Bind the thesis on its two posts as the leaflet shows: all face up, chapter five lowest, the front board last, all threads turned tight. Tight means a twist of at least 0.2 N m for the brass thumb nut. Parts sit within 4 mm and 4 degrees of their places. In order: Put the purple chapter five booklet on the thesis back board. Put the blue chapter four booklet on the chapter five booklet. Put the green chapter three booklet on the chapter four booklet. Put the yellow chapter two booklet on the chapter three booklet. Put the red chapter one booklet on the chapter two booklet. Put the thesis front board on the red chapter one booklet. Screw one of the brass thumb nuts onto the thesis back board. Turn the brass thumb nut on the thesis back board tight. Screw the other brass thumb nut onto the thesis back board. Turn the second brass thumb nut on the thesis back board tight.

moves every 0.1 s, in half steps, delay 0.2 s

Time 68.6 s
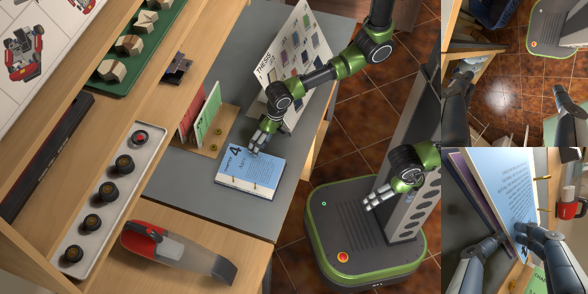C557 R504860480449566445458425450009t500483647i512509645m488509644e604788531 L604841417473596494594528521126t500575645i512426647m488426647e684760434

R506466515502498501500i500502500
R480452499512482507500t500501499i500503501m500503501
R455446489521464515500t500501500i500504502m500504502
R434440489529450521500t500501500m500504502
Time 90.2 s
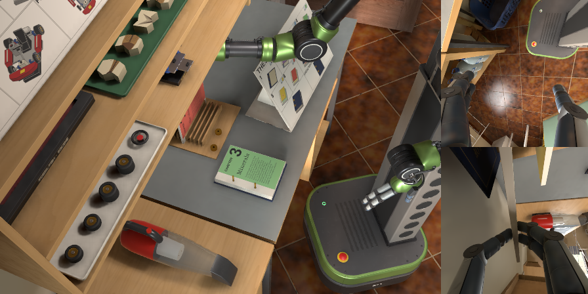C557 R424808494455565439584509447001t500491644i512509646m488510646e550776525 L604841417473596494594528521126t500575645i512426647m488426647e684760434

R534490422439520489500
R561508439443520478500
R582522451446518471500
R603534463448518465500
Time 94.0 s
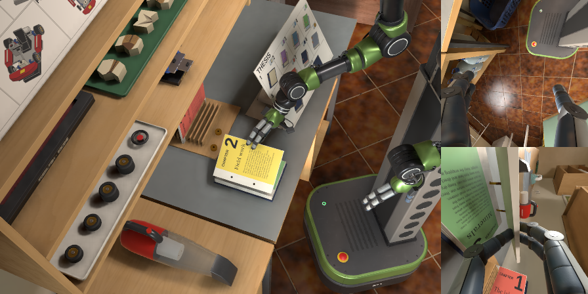C557 R502841474434531431490406468001t500492644i512510646m488511646e616786535 L604841417473596494594528521126t500575645i512426647m488426647e684760434

R505516512498502493500
R505518509507504485500
R504518508516506474500
R502520507524506468500
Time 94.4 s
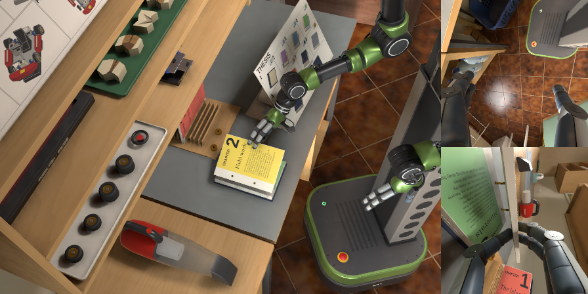C557 R503844476435533432485406468001t500491644i512509646m488510645e616786535 L604841417473596494594528521126t500575645i512426647m488426647e684760434

R501522506527506465500
R497530503528504463500t500527484i500477487m500478488
R497534500525504464500
R497526500520502473500i500479489m500480490
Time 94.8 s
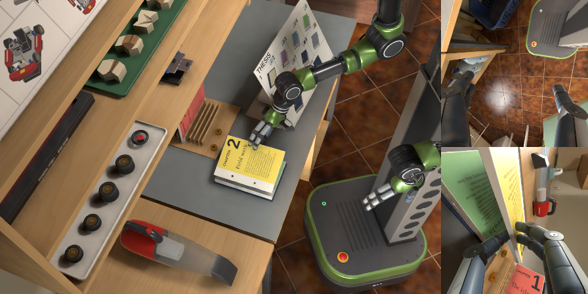C557 R504848478441554440468416456002t500489645i512508645m488508644e610787534 L604841417473596494594528521126t500575645i512426647m488426647e684760434

hold
R501508498506500492500i500479490m500482491
Rt500531481
hold
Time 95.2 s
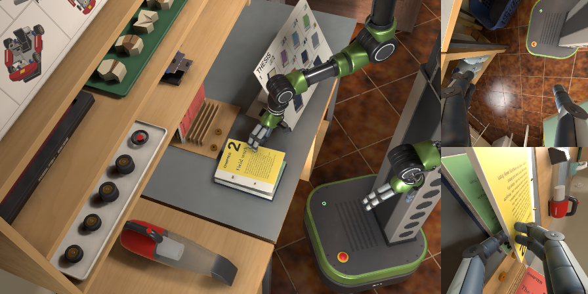C557 R504851478447565445458424451003t500487646i512508644m488507644e605787532 L604841417473596494594528521126t500575645i512426647m488426647e684760434

hold
R501512498
R500520500503500497500i500480491m500483492
R500526500
R500526500
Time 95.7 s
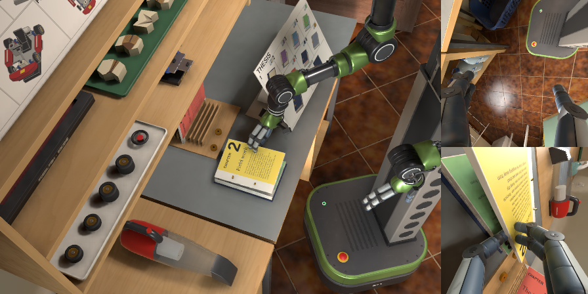C557 R504852478447565445458424451003t500487646i512508644m488507644e604788532 L604841417473596494594528521126t500575645i512426647m488426647e683760434

R500520500
Rt500533480i500481492
hold
hold
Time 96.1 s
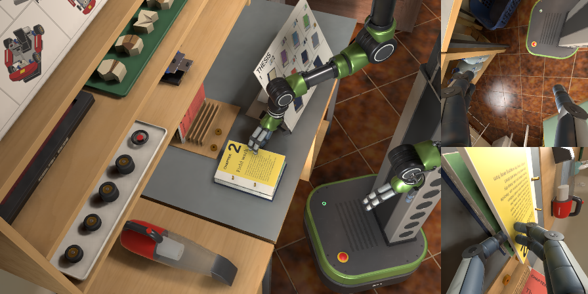C557 R504855478447564445458423451004t500486647i512507644m488507643e604788531 L604841417473596494594528521126t500575645i512426647m488426647e684760434

hold
R500508500502500494500t500518491i500491496m500491497
R500510503t500501500i500499500m500499500
R504508511t500499500i500501500m500501500
R509502520501500496500t500498499i500503500m500503500
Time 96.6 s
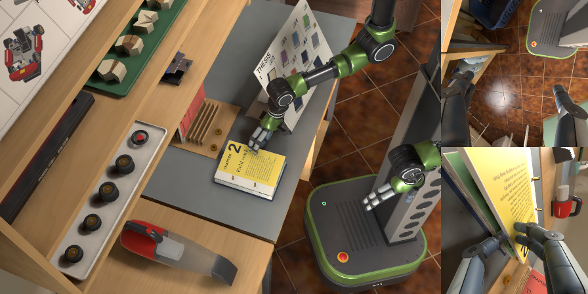C557 R504856478447565445458424451005t500484647i512507644m488507643e604788531 L604841417473596494594528521126t500575645i512426647m488426647e684760434

R513496531t500499499i500503500m500503500
R516490537
R513478529i500501500m500500501
R503466515503498500500i500502501m500501501
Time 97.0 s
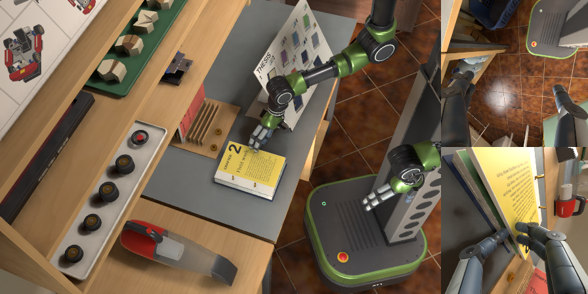C557 R505856482448566445456425451011t500482647i512510644m488510644e606787532 L604841417473596494594528521126t500575645i512426647m488426647e683760434

R480460502512484505500t500501499i500503502m500502502
R455456494524466509500i500504502m500503502
R434456498531454513500m500503501
R424458507534448515500m500503501
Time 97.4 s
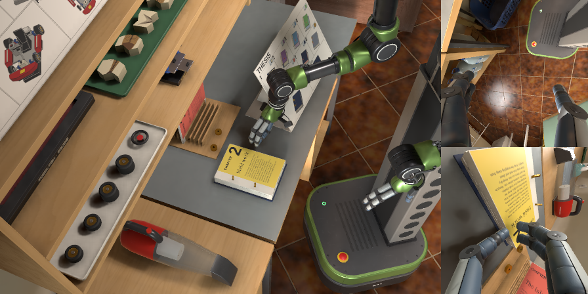C557 R504850484451568445462427443012t500483646i512513646m488512645e605787531 L604841417473596494594528521126t500575645i512426647m488426647e684760434

R421462523531444516500
R424464535530444514500
R428466546528442516500
R431468555527442517500i500501500
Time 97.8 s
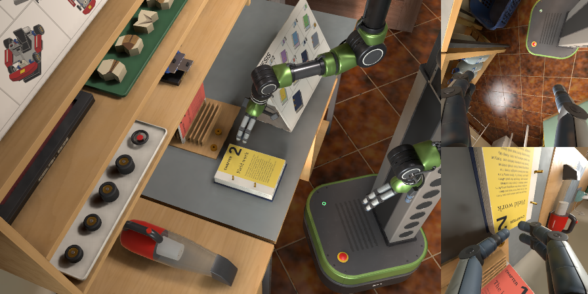C557 R491843486462574444490437423014t500483646i512514646m488515646e593788527 L604841417473596494594528521126t500575645i512426647m488426647e684760434

R435468563527442517500
R441466568526442519500
R444464573526444519500
R449464574525444520500
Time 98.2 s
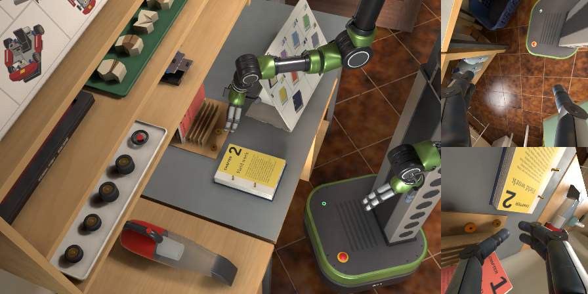C557 R480838496474579445523449417014t500483646i512515646m488515646e583787526 L604841417473596494594528521126t500575645i512426647m488426647e684760434

R452462577526444522500
R453460578528444523500
R455460579528444523500
R452460580529444524500
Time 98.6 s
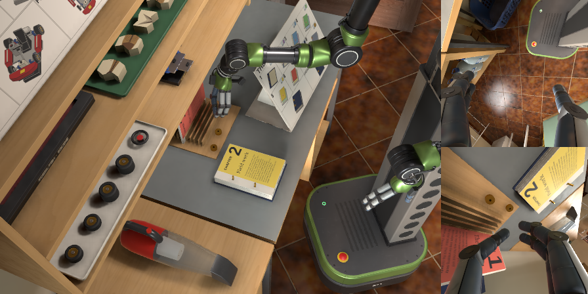C557 R471832508482584449555466424014t500483646i512515646m488515646e577786527 L604841417473596494594528521126t500575645i512426647m488426647e683760434

R451466581531446523500
R445472582532446521500
R438486584533446520500
R435498581533450517500
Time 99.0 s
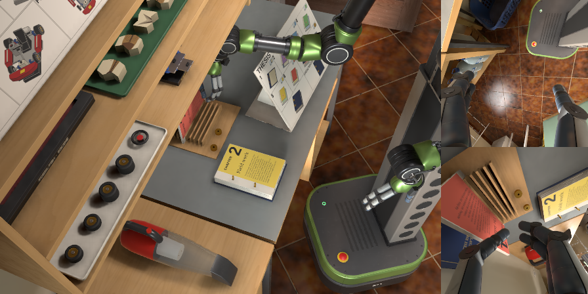C557 R462826522485590458580486442015t500483646i512515646m488515646e570784530 L604841417473596494594528521126t500575645i512426647m488426647e683760434

R452502561524464512500
hold
hold
hold
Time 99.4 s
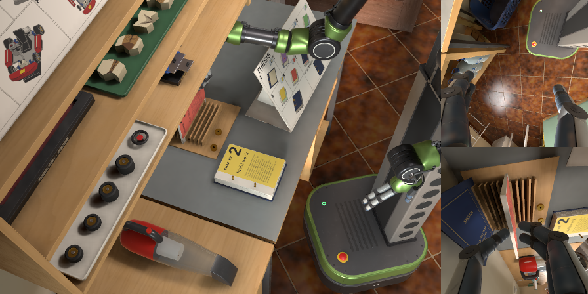C557 R453826533487594468592499461015t500483646i512515646m488515646e562781533 L604841417473596494594528521126t500575645i512426647m488426647e683760434

hold
hold
hold
hold
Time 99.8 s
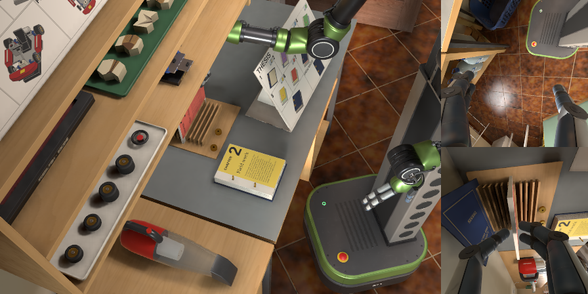C557 R453826533487594468592500462015t500483646i512515646m488515646e562781533 L604841417473596494594528521126t500575645i512426647m488426647e684760434

R486508467
R474516437
R470524426
R476528438
R484530460
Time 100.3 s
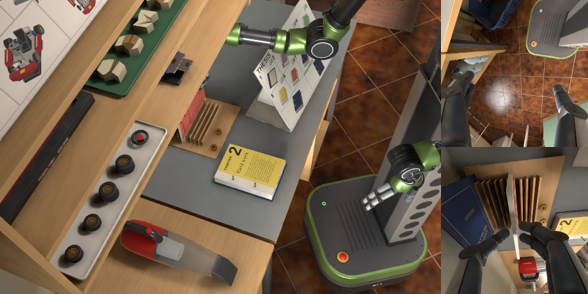C557 R451828527487594468592500462015t500483646i512515646m488515646e560780531 L604841417473596493594528521126t500575645i512426647m488426647e684760434

R491526477
R498518490
hold
R503502500
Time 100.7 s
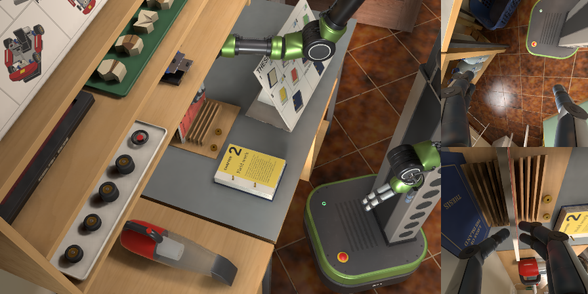C557 R448833520487594468592500462015t500483646i512515646m488515646e557779529 L604841417473596494594528521126t500575645i512426647m488426647e683760434

hold
hold
hold
Rt500505500i500497500m500496500
Ri500496500
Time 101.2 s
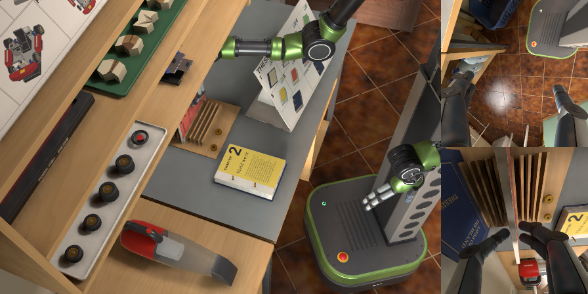C557 R448834520487594468592500462015t500483646i512515646m488515646e558779529 L604841417473596494594528521126t500575645i512426647m488426647e684760434

Rt500505500i500496500m500495500
Rt500506500i500496500m500495500
Rt500501500i500496500m500498500
Rt500502499i500501500
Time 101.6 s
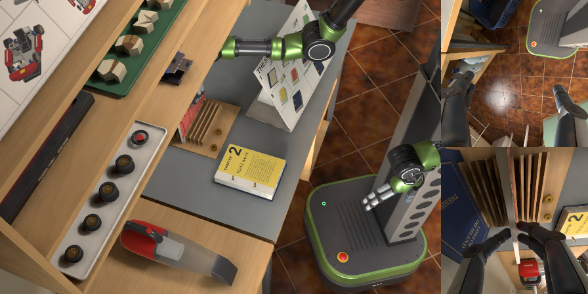C557 R448834520487594468592500462005t500489646i512511647m488511647e558779529 L604841417473596494594528521126t500575645i512426647m488426647e684760434

Rt500513494i500492497m500490496
Rt500524486i500483492m500482491
Rt500531480i500476487m500475486
Rt500529481
hold
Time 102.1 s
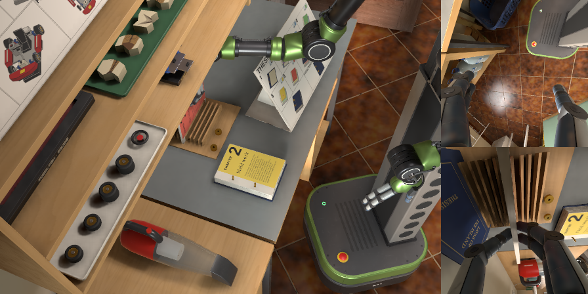C557 R448834520487594468592500462001t500491644i512510646m488510646e558779529 L604841417473596494594528521126t500575645i512426647m488426647e684760434

Rt500528483
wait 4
R503494500
hold
hold
hold
R501480496
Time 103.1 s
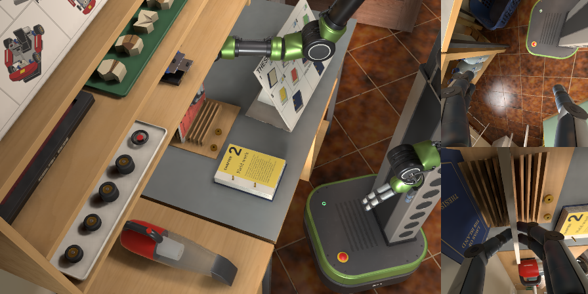C557 R448834520487594468592500462001t500491644i512510646m488510646e558779529 L604841417473596494594528521126t500575645i512426647m488426647e684760434

R498464490
R492446475
R488434461499500504500
R502434450493506518500
R525438448483512536500
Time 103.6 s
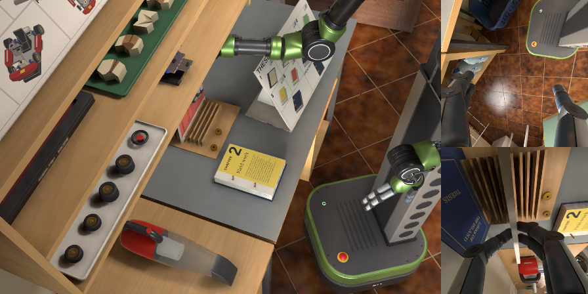C557 R447828518487594468592500462001t500491644i512510646m488510646e556779528 L604841417473596494594528521126t500575645i512426647m488426647e684760434

R553440448473518542500
R569436445462522539500
R574444445452526523500
R572458445447526508500
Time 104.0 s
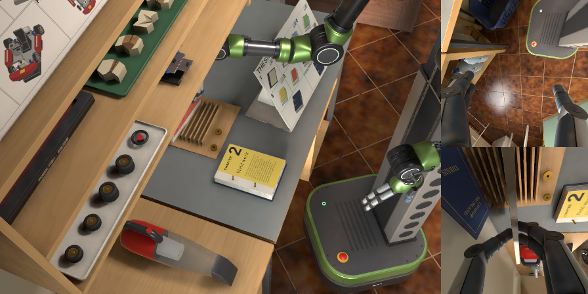C557 R450818509468586461588512454001t500491644i512510646m488510646e572785527 L604841417473596494594528521126t500575645i512426647m488426647e684759434

R566478446445528491500
R559492448446528481500
R558502449446528474500
R558508449448528472500
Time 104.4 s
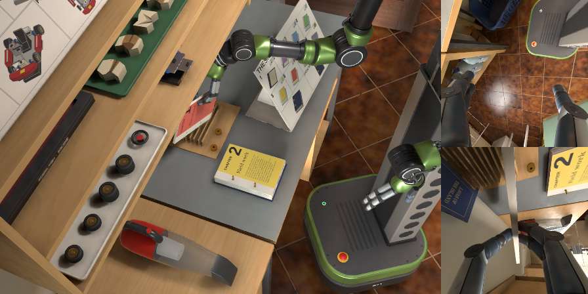C557 R462811499457571444579499439001t500491644i512510646m488510646e585787527 L604841417473596494594528521126t500575645i512426647m488426647e684760434

R561512449449528471500t500527484i500476487m500475486
R565516450449530471500
R567518451450530469500
R567522451452532470500
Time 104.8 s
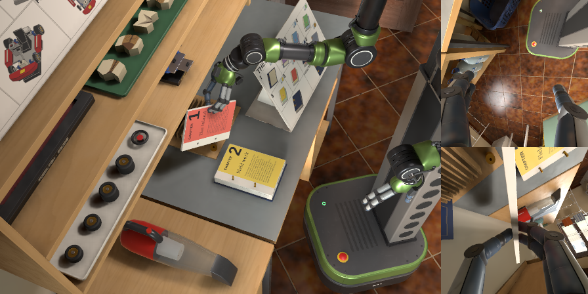C557 R472812491458559431565467432001t500491644i512510646m488510646e592788528 L604841417473596494594528521126t500575645i512426647m488426647e683760434

R565526453452532470500
R565530456452534470500
R567532460452534470500
R565536463452534470500
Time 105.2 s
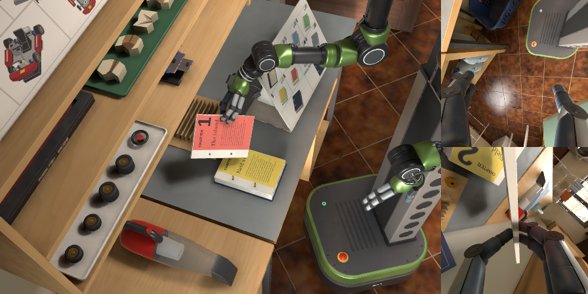C557 R483816483453547425544439434001t500491644i512510646m488510646e602788530 L604841417473596494594528521126t500575645i512426647m488426647e683760434

R564542467455536470500
R561550470456536469500
R561564473459538468500
R556572476463538469500
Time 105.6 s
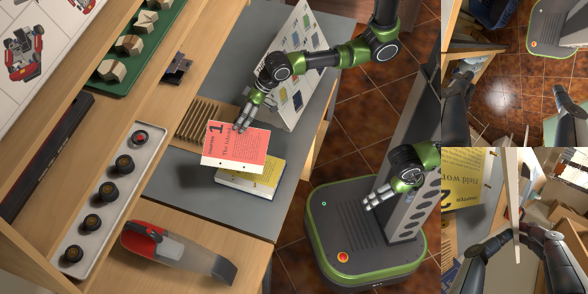C557 R493822476445536425519417447001t500491644i512510646m488510646e611787533 L604841417473596494594528521126t500575645i512426647m488426647e683760434

R541558485475528477500
hold
R507510498494506495500
hold
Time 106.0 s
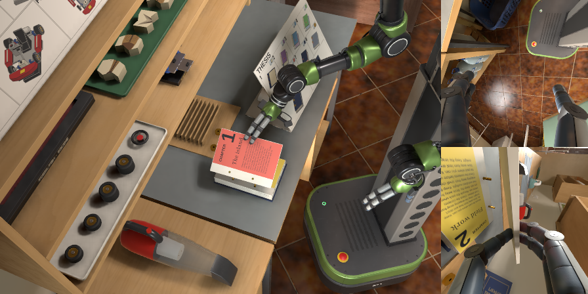C557 R502833473436532430496408462001t500492644i512510646m488510646e616786536 L604841417473596494594528521126t500575645i512426647m488426647e684760434

hold
hold
hold
hold
Rt500526485m500474485
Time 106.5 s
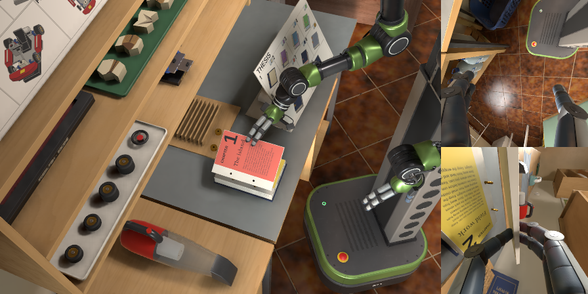C557 R502833473435532431494407464001t500491644i512510646m488510646e616786536 L604841417473596494594528521126t500575645i512426647m488426647e684760434

R500500500
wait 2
R502520501496502499500
R502538501491502495500
R503544503492504494500
R503534505
R505524509497502497500
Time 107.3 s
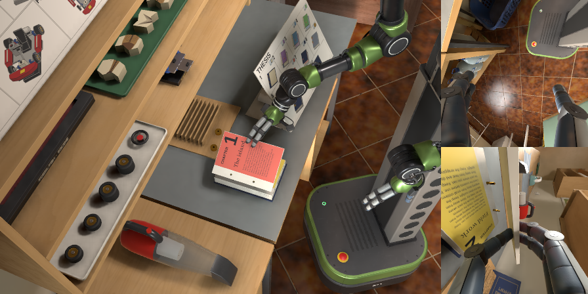C557 R502837473435531430492406466001t500491644i512510646m488510646e615786535 L604841417473596494594528521126t500575645i512426647m488426647e684760434

R507516511497502497500
R507514511497502497500
R507514511497502497500
R505514512497502495500
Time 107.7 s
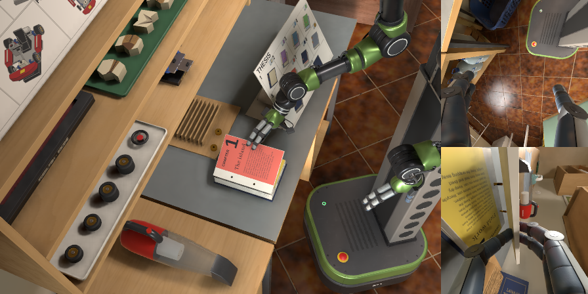C557 R503841474435531431489406468001t500491644i512510646m488510646e616786535 L604841417473596494594528521126t500575645i512426647m488426647e684760434

R505516512498502493500
R505516509505502488500
R503514505513504482500
R502512504518504476500
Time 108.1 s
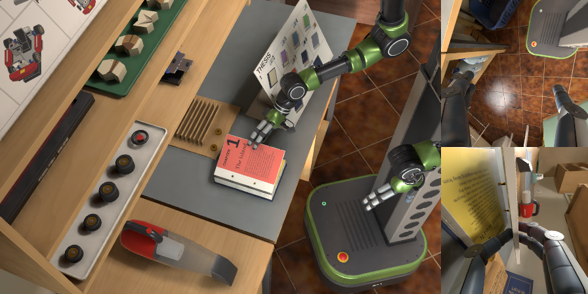C557 R503844476435532431486406469001t500491644i512510646m488510646e616786535 L604841417473596494594528521126t500575645i512426647m488426647e684760434

R502510504520504473500
R499512504523504472500
R499516502523504472500
R499518502523504472500
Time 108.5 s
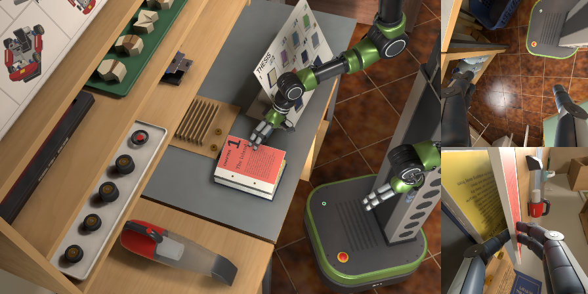C557 R504847477438546436474412461002t500490645i512509645m488509645e612787534 L604841417473596494594528521126t500575645i512426647m488426647e684760434

R498520499520502473500t500529483m500477488
R498526499515502479500
R500530500t500531481i500480490m500478489
R500526500504500493500t500532480m500479489
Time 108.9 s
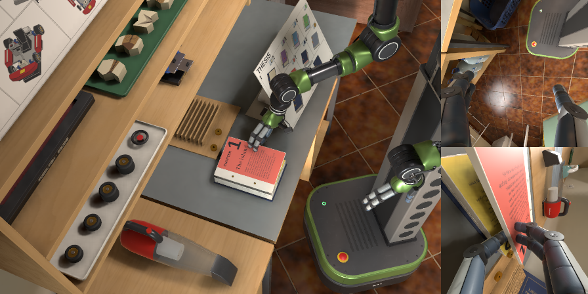C557 R504850477445562444461422451003t500487647i512508644m488507644e605787532 L604841417473596494594528521126t500575645i512426647m488426647e683760434

hold
hold
hold
R500506500t500526486i500486493m500484493
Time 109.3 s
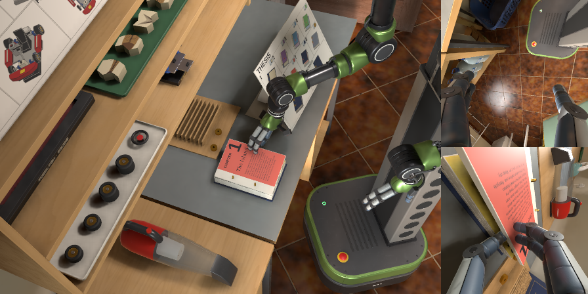C557 R504853477447564445459424450004t500486647i512507644m488507644e604788532 L604841417473596494594528521126t500575645i512426647m488426647e684760434

R500508503t500509496i500495498m500494498
R504506511t500499500i500501500m500501500
R508502522t500498499i500502500m500502500
R515496536501500496500t500498499i500504500m500504500
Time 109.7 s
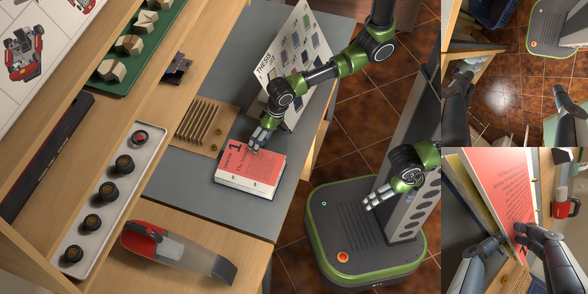C557 R504854478447565445459424450006t500484647i512507644m488508644e604788531 L604841417473596494594528521126t500575645i512426647m488426647e684760434

R518490541m500503500
R514478533t500499500i500502500m500502500
R503466518502498501500t500499500i500501501m500500501
R471460507515486507500t500500499i500502502m500502502
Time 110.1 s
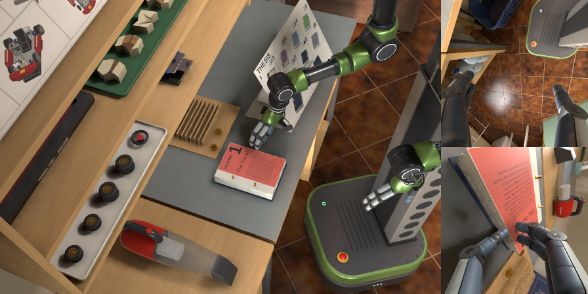C557 R506853484448566445457425450012t500482647i512511644m488511644e608787532 L604841417473596494594528521126t500575645i512426647m488426647e683760434

R435456503528472513500t500501499i500503502m500503502
R406454510536458519500t500502499i500503501
R396456522537452521500i500502501m500502501
R394460540537448521500i500502501
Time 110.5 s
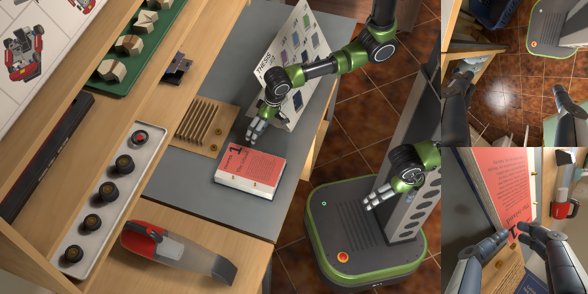C557 R498846485451569447470429436014t500482646i512513646m488513646e602788530 L604841417473596494594528521126t500575645i512426647m488426647e684760434

R398462553535448521500
R402464564535446521500m500501500
R405464574533446520500
R408466580533446520500
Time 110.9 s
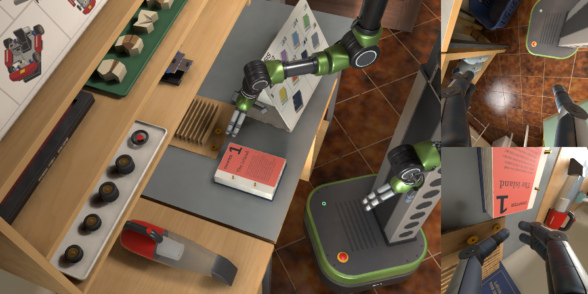C557 R481839492459574447500442419014t500483646i512515647m488515647e588787526 L604841417473596494594528521126t500575645i512426647m488426647e684760434

R411466585533446522500
R414464587533446522500
R416462589534448525500
R419458588534448525500
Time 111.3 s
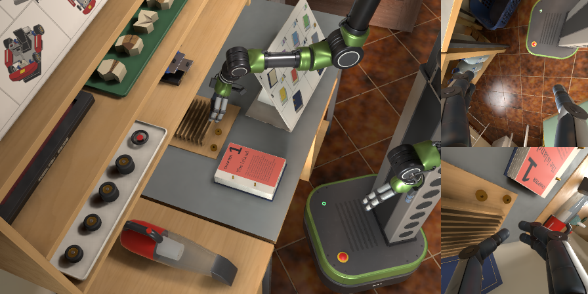C557 R465834505466579449534459415015t500483646i512515647m488515646e576786527 L604841417473596494594528521126t500575645i512426647m488426647e684760434

R423454587535448527500
R426452586537450528500
R424452585537452528500
R422458588539452525500
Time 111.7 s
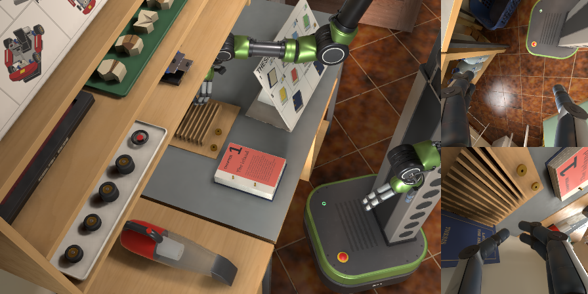C557 R451827520469584455563482424015t500483646i512515647m488515646e566783529 L604841417473596494594528521126t500575645i512426647m488426647e684760434

R416468589542452519500
R412486591545452511500
R416504586543454505500
R440508562531468500500
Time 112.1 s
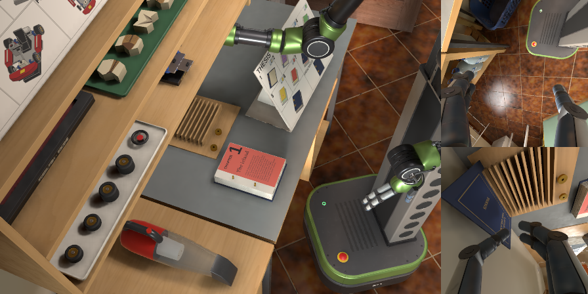C557 R437822534470589466583506444015t500483646i512515647m488515646e554777534 L604841417473596494594528521126t500575645i512426647m488426647e684760434

R469506534
hold
hold
hold
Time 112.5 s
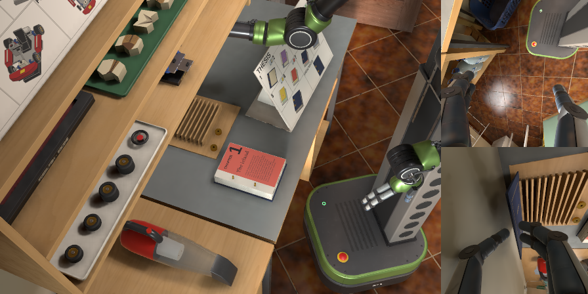C557 R429824543475593474590512458015t500483646i512515647m488515646e545772536 L604841417473596494594528521126t500575645i512426647m488426647e684760434

hold
hold
hold
hold
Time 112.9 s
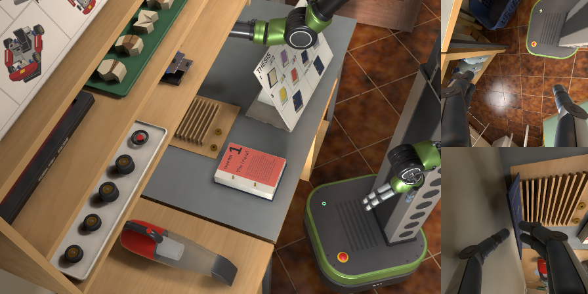C557 R429823543474593474590513458015t500483646i512515647m488515646e545772536 L604841417473596494594528521126t500575645i512426647m488426647e684760434

hold
hold
hold
hold
R504498498
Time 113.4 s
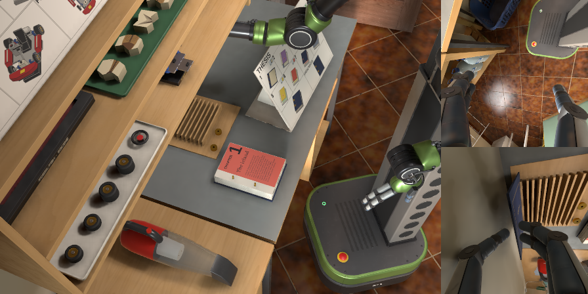C557 R429823542474593474590513457015t500483646i512515647m488515646e545772536 L604841417473596494594528521126t500575645i512426647m488426647e684760434

hold
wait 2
R487506469500500503500
R472514440502500504500
R468524429
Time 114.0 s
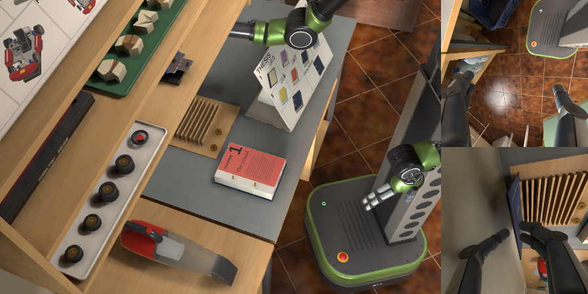C557 R429823542474593474590513457015t500483646i512515647m488515646e545772536 L604841417473596494594528521126t500575645i512426647m488426647e684760434

R475528440
R485530459
R492526475
hold
